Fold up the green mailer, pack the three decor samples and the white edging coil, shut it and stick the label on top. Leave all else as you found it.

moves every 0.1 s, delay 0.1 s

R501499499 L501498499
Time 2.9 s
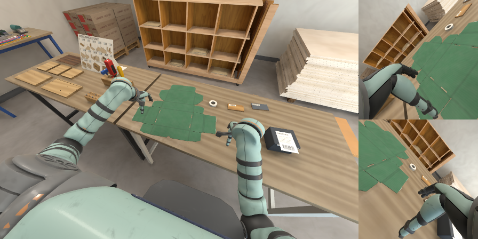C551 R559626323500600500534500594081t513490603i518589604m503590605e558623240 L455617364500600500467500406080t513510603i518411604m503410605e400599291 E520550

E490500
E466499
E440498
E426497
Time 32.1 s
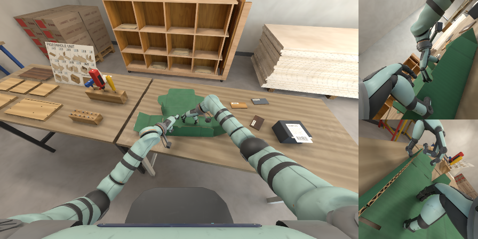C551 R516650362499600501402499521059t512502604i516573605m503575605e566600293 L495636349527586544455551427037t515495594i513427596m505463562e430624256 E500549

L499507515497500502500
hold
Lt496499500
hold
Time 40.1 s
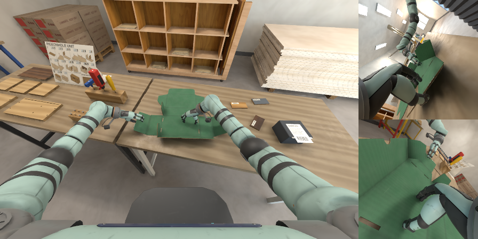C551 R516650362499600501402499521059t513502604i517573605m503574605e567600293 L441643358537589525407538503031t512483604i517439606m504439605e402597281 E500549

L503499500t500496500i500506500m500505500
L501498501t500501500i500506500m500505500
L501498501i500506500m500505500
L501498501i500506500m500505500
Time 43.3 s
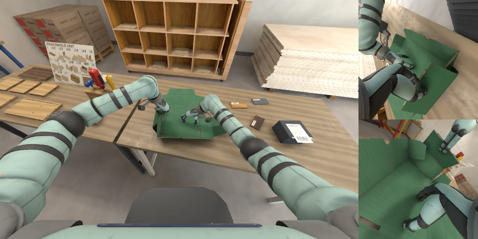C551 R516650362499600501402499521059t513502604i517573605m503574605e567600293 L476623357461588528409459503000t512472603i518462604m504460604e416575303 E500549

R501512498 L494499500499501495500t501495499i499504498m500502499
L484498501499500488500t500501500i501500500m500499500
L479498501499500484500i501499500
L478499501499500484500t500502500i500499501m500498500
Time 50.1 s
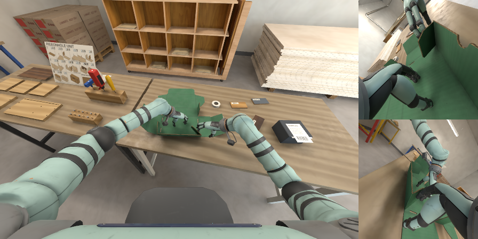C551 R530641334479597508410478537059t513503605i517573605m503576605e594614261 L501650358500600500405500469052t513493605i517427605m504429605e433592298 E500549

R484513487500493499500i501504500 L497512498500500500500t500499500i501501500m500497500
Lt500501500i501501500
Lt500502500i501500500
Ri502500500 Lt500503500m500497500
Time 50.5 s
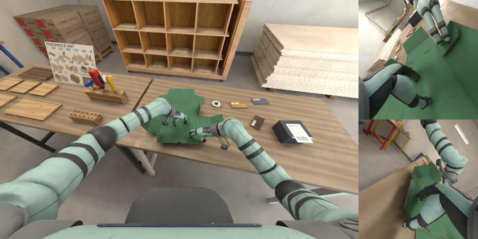C551 R525645329480598507407479528061t513503605i517577605m503576605e592615261 L501650358500600500405500469051t513491604i517427605m504428604e433592299 E500549

R501497503 Lt500504501i501499501m500497501
R508484513500504500500
R515469523500507501500i501498500
R518462526500508501500 Li501498500
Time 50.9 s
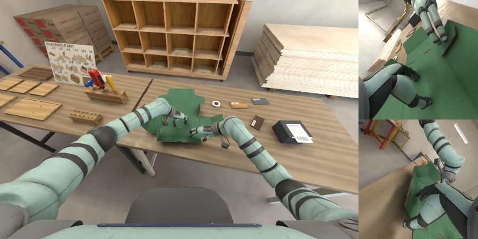C551 R526642332480598507407479531061t513503605i519578605m503576605e593614262 L501650358500600500405500469052t513491604i517427606m504426605e433592299 E500549

R516464522500508500500t500502500i499498500m500497500 Lt500505500
R506476502499506499500t500504500i499495500m500495500e507493504
R494489481499502497500m500495500e505501492
R485499466498498495500t500504500i499495500m500495500e504504487
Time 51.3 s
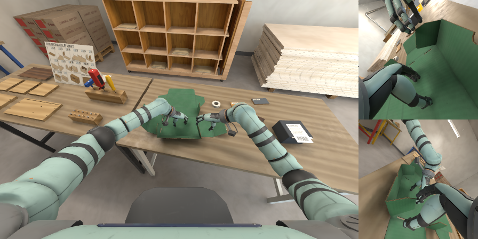C551 R532628337481598509411479541055t513505605i518574605m503573605e598609266 L501650358500600500405500469052t513492605i517427605m504427605e433592298 E500549

R482505458497497495500t500504500i500495500m500496500e503506485 L497512498
R482510458497497495500i500496500e501508483
R483515463498497496500i500498500m500499500e498509484
R489524480498498497500t500512498i499492499m500495499e494511485
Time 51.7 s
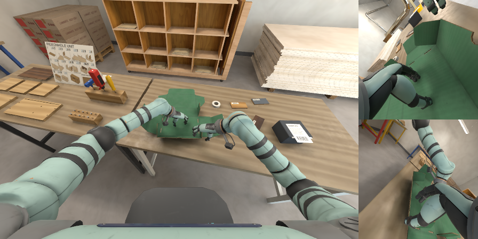C551 R526631322488599506409487539047t513509605i518569605m503569605e599611261 L501650358500600500405500469052t513492605i517427605m504427605e433592299 E500549

R496531498t500502500i500498500m500499500e490510489
R499520515i500501500e491504502
R500504526e493498516
R501497531t500497500
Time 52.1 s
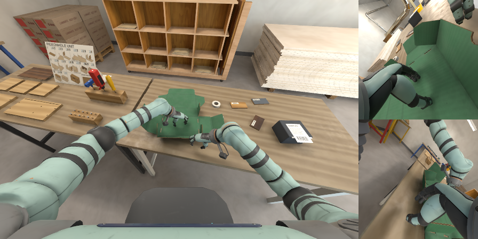C551 R523641319490599504408490538040t513514604i518565605m504567605e596615257 L501650358500600500405500469052t513492605i517427605m504427605e433592299 E500549

R501492528
R500476510501500500500t500499500
R501462495502499500500t500503500i500497500m500498500
R506466506505495502500t500504500i500498500m500499500
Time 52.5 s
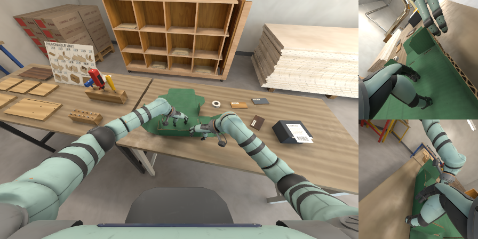C551 R524636328490599504408490537044t513511604i518568605m504567605e595611266 L502650358500600500405500469052t513492605i517427605m504427605e433592298 E500549

R511478526508492503500t501515498i500491499m500495499e502490514
R513486541510490503500t500502500i500498500m500498500e495492517
R514490548511489503500t500506499i500495500m500497500e492491521
R515492550512488504500t499496501i500501501e489490523
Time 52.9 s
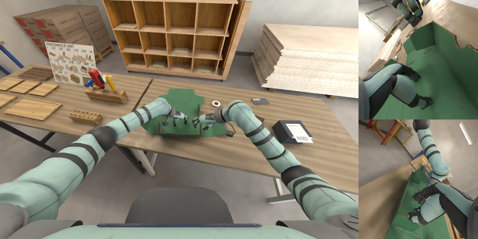C551 R528625338486598514405483525030t513520604i518562605m504564605e597606272 L501650358500600500405500469052t513492605i517427605m504427605e433592299 E500549

R514494550513488504500t500499500i500498500m500498500e485490524
R509500551512490505500t500501500m500499500e478490527
R504508551510491506500t500507499i500495499m500498500e471488530
R500513549509492506500t500501500i500499500m499500500
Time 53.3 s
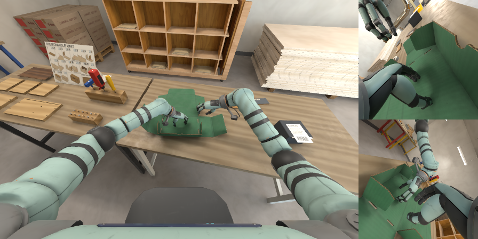C551 R533623363473592529404471502030t513519604i518560605m504562605e586600287 L501650358500600500405500469052t513492605i517427605m504427605e433592298 E500549

R497515546509493505500t500498500i500501500m500499500
R496511530506495503500
R497504510502498501500
hold
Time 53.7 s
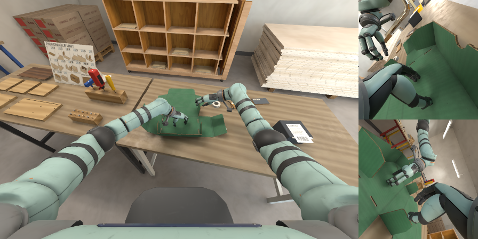C551 R532628378463587534407465490029t513519604i518560605m503561605e576592297 L502650357500600500405500469052t514492605i517427605m504427605e433592298 E500549

hold
hold
hold
R499500501
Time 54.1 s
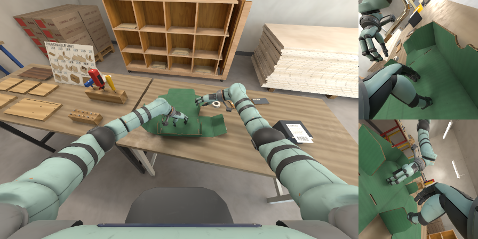C551 R532628379463586534407465490030t513518604i518561605m504561605e575592298 L501650358500600500405500469052t513492605i517427605m504427605e433592298 E500549

R499501502
hold
hold
hold
R500511505505500500500t500503500i500496500m500496500
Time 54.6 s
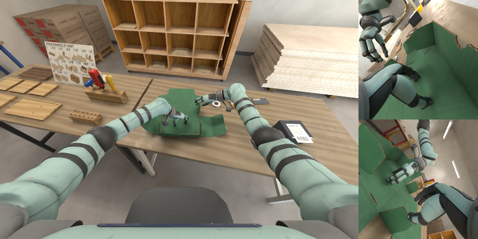C551 R532629379463586534407465490030t513518604i518561605m504561605e575591298 L501650358500600500405500469052t513492605i517427605m504427605e433592298 E500549

R501523509509500499500t500504500i500498500m500499500
R500524508507500499500t501514497i500491498m500496499
R500519506504500500500t500502500i500497500m500497500
R499511503t500502500m500499500
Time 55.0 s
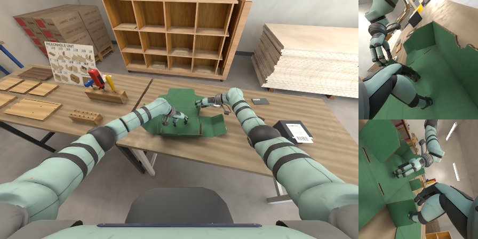C551 R532636382464583542407466486022t513523604i518557605m504559605e571589300 L501650358500600500405500469052t513492605i517427605m504427605e433592298 E500549

Rt501511497i500492498m500495499
Rt500498501i500501500m500500501
Rt500507499i500495499m500497500
Rt501513495i499491497m500494498
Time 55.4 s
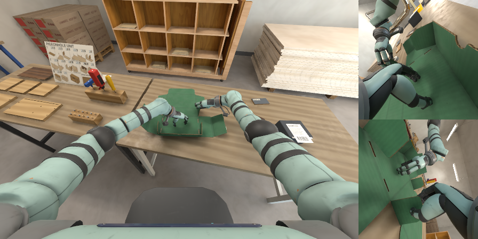C551 R532639383463582543407466486012t513529603i518552604m504555605e568586302 L501650358500600500405500469052t513492605i517427605m504427605e433592298 E500549

Rt503526488i499482493m500489496
Rt503524487i499483493m500489496
Rt503520490i499484493
R500499500i500483492
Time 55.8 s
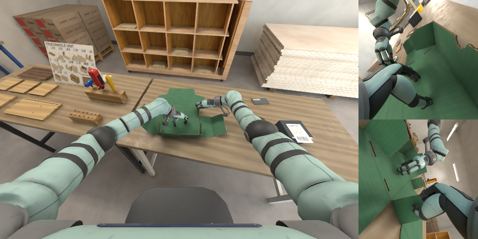C551 R532639383464583543407466486000t514537600i517547603m504548603e568586302 L501650357500600500405500469052t513492605i517427605m504427605e433592298 E500549

Rt503520489i499482491m500493497
Rt502522488i496481491m500492497
hold
R500499500501500500500
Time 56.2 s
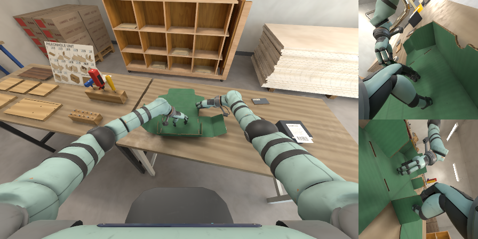C551 R533639383464583543407466486000t513537601i517547604m503548603e568586302 L501650358500600500405500469052t513492605i517427605m504427605e433592298 E500549

R499497492506500499500
R499495483511499499500
R497496477509501499500
R494499477503505499500
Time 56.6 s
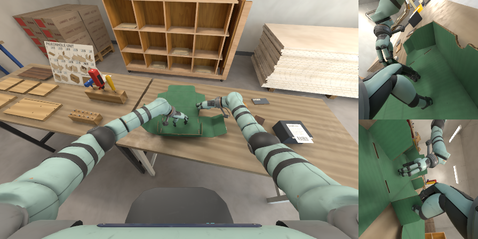C551 R532638378465578552406469483000t513537602i519546604m503547603e576601289 L501650357500600500405500469052t514492605i517427605m504427605e433592298 E500549

R491501479494511499500
R488503482487516499500
R487505484485518500500t507523487i498482490m501492496
R488506487485518501500
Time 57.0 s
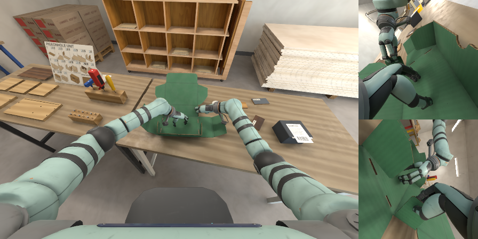C551 R529638371477584549404471504000t509537601i518545604m503548604e579609280 L501650357500600500405500469052t514492605i518428605m504427605e433592298 E500549

R489508489484519502500
R489509491484519502500
R489510493485519503500t511521488i499481489m502490495
R490512495486518504500
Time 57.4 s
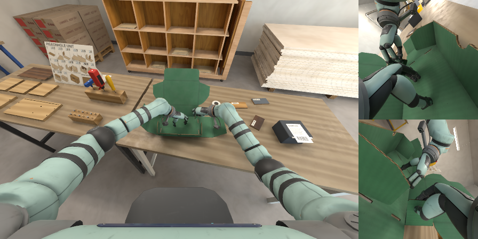C551 R526642366487593535411473538000t507539600i517546604m503548604e578612277 L501650358500600500405500469052t513492604i518428605m504427605e432592298 E500549

R493514496490512503500t512520490i499480489
R495515497494505501500
hold
R498509500t512519490i499478487
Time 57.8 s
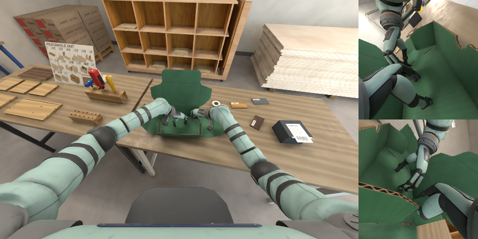C551 R524645365488596527419475553000t509539600i518547605m505548604e576613277 L501650358500600500405500469052t513492604i517427605m504427605e433592299 E500549

hold
hold
R499505501498500501500
hold
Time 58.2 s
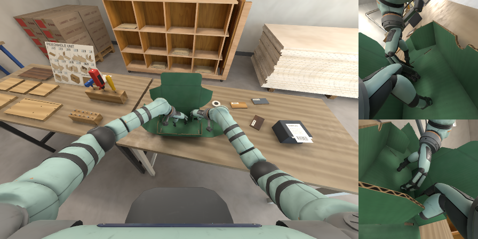C551 R523646365489596527419476554000t512539601i517547605m505547603e576613277 L501650358500600500405500469052t513492605i517427605m504426605e433592299 E500549

L497509499
L497497499t500507500i500495500m500496500
L495481498500499499500t500511500i500491500m500492500
L491465497502495497500t500511500i500491500m500491500
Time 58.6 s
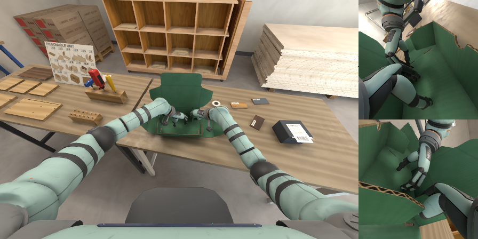C551 R523646365488596526419475554000t512538601i517547605m505547603e575613276 L501649357500600500405500469057t513494605i518425606m504425605e432592298 E500549

L485458494503491495500t500508500i500493500
R501503498 L480457491503488492500
L475458490503485490500
Rt509519490 L470463490503483489500
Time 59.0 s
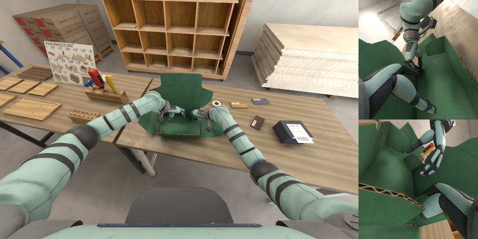C551 R523646364488596526419476554000t513538601i517547604m505547603e576613275 L495633355507600504410508457077t513505605i518415605m504416605e417588295 E500549

L466469488501482489500
L462476486500480488500
L459481486499478488500
L458483485499478488500
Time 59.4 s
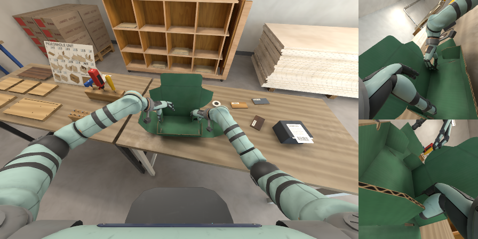C551 R523646364488596526419475554000t513538601i517547604m505547603e576613275 L479618349523596512431525432077t513506605i518415606m504416605e394589280 E500549

L457484484499478487500
L457485485499478487500
L457488486498478487500
L458495488498478487500
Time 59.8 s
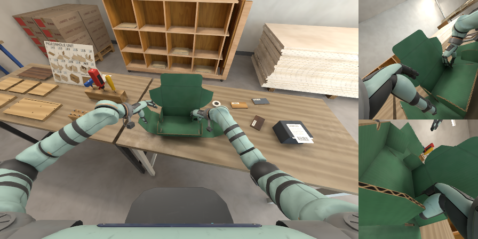C551 R524646364488596526419476554000t513538601i517547604m505547603e576613275 L463611344535592520459534415077t513506605i518415606m504416605e384590266 E500549

L460502491498478487500
L461510494497478486500
L463518496497478486500
L471527499498481489500
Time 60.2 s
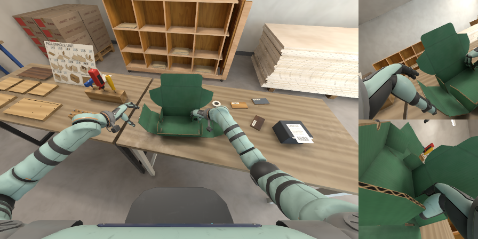C551 R524646364488596526419476554000t514538601i517547604m505547603e576613276 L445612340545584530496535406077t513506605i518415606m504416605e380595247 E500549

L482533501498486492500
L497540502499492495500
L508542503
Rt509519490i500477486 L508526502
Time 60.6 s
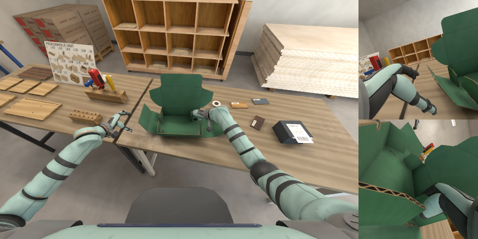C551 R524646365488596526419476554000t514538601i517547604m505547603e576613276 L437626341549579537520531407077t513506605i518415606m504416605e388606237 E500549

L503508500
hold
hold
R501503498499501500500 L515503497
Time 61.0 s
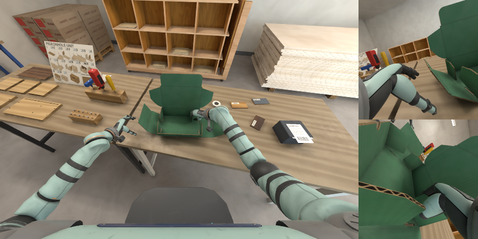C551 R524646365488596526419476554000t514538601i517547604m505547603e576613276 L439633341549579538521531407077t513506605i518415606m504416605e391610236 E500549

R502504497 L530507495503500501500
R502504497 L537503494509500503500
L538496493513500504500
R501502498 L538493493513498505500
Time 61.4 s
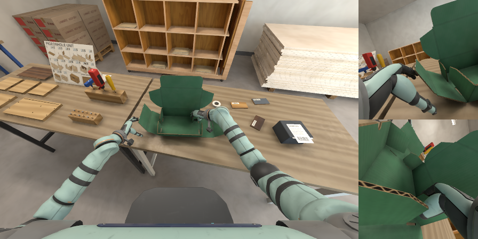C551 R524647364488596526420476555000t514538601i517547604m505547603e576614275 L449635340547577543520538410077t513506605i518415606m504416605e402617234 E500549

L537494495511497506500
L535495500505499506500
L532496505499504505500i501502500
L526499510493513505500
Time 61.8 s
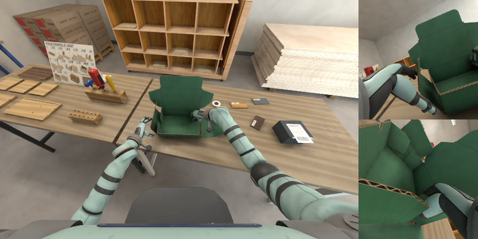C551 R524647364488596526420476554000t514537601i517546604m505547603e576614275 L465632339539574555518552417078t513506605i517414605m504416605e421626230 E500549

L519501514489520506500i501502500
L513501514487522507500
L510502512486522509500
R500503499 L509505509483519511500
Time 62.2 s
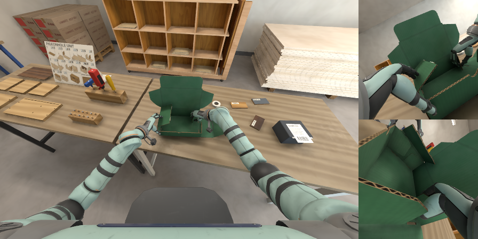C551 R524647364488596526420476555000t514537601i517546604m505547603e576614275 L475633344543583534492541409079t513506604i518416605m503414605e410619250 E500549

R501504499 L507507506479514512500
R501506499 L506507503477509513500t500499500i499499500m499504501
R500507499 L504507501478506514500m499505501
R500507499 L501504500486503509500m499505501
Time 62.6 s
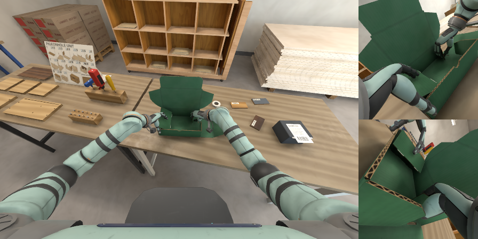C551 R524648364488596526420475554000t514537601i517546604m505546603e576614275 L478636346529596496466506406079t513506604i518416605m504413605e405603276 E500549

L499500500495501503500
Lm498504501
Rt507519491
hold
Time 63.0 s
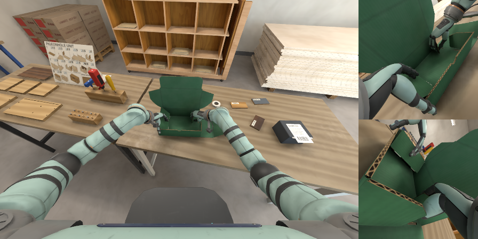C551 R524648364488596526420475554000t515537601i517546604m505546603e576614275 L478637345524596487464497407078t513506604i517415605m504415605e405602278 E500549

Lt499499500
L499500500499501501500t499502500i500498500m499501501
L497502499496505504500m499500501
L495504499495509507500t499503500m499499501
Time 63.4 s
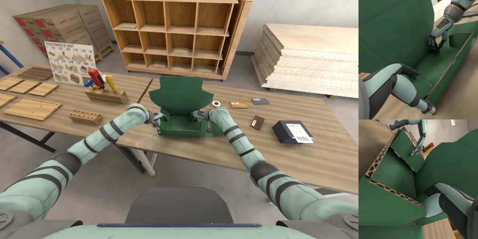C551 R524648364488596526420475554000t514537602i517546604m505546603e576614275 L478638345522596486462495408080t513507604i517414605m503415606e405600280 E500549

L495504499497514507500m499500500
L494502499500518505500m499500500
L494501501502520503500m499499499
L494500503503520503500t500493502i500504501m500502500
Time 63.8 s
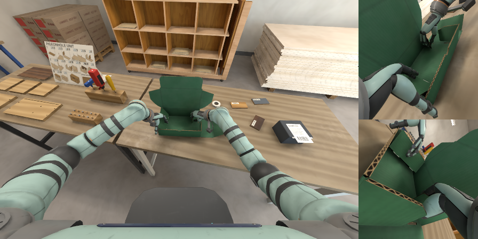C551 R524648364488596526420475554000t515537602i517546604m505546603e576614275 L475639344511597480446489417080t512509604i517413605m503413606e405597283 E500549

L494499503503520503500t500499500i501500500m500501499
L495499504502520503500i500499500
L496500504502519504500
L496499504503518504500t500497500i500503500
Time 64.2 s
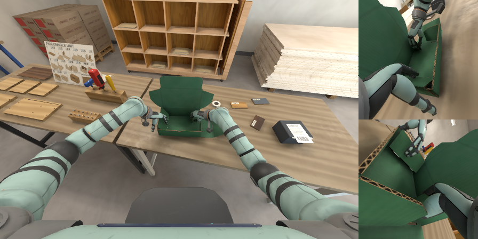C551 R524648364488596526420475554000t515537602i517546604m505546603e576614275 L472639346501598482423489437080t512506604i518414605m504412605e405594286 E500549

L497499504502517503500t500493500i500504500
L499499505502516503500i500503500m500501501
L500500505502516503500t500496500i500499499
L501500505502515502500t500497501i500495499m500503501
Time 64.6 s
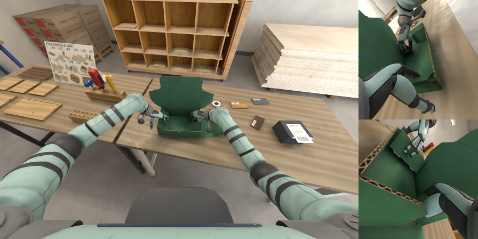C551 R524648364488596526420475554000t515537602i517546604m505546603e576614275 L471639348492599487409487460073t512501604i518420607m504413605e408592289 E500549

L501500505502514502500t500493501i500498499m500504500
L501499506502513503500t500493501m500504500
L502499505502512503500
L502499505502511502500t500496500i500499500m500503500
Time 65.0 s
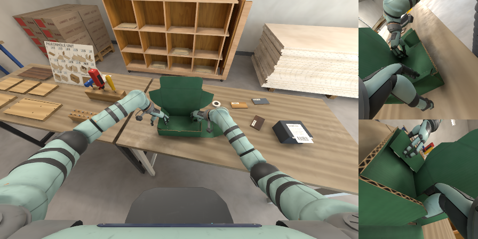C551 R524648364488596526420475554000t515537602i517546604m505546603e576614275 L471639351485599494403484483064t512495605i518420607m504416605e413590294 E500549

L501500504501511502500i500499500
L502500504502510502500m500502500
L502500503503508500500t500498500i500501500m500502500
R501505499499499499500 L502501502504507499500i500502500m500502500
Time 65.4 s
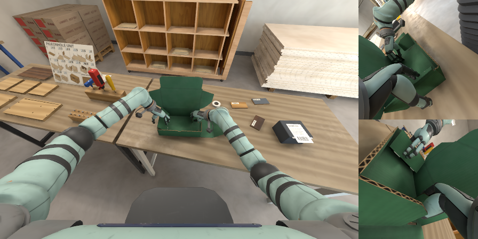C551 R524648364488596526420475554000t515537602i517546604m505546603e576614275 L472640353482598498402482497061t512492605i518419607m504418605e416589296 E500549

R502504499499498499500 L502503501505506497500t500498500m500502500
R502503499499497500500 L502504500507504494500t500498499i500502499m500502500
R502502499500496500500 L501505499508502492500t500498499i500502499m500502500
R502500499500496500500 L501506498509501491500t500497499i500503499m500503500
